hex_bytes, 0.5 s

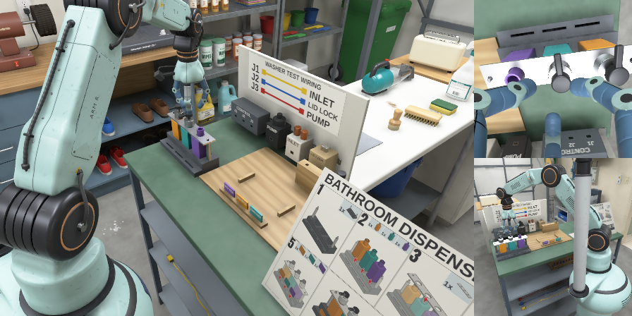R -140 492 956, -1 100 0, 2 1 100, 40, tips 0 -28 146, 24 14 147, -24 14 147. Base. Camera 679, 0 59 81, 100 -1 0

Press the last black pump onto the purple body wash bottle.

37D55C777800800800B86800800800800800800800800800800800800
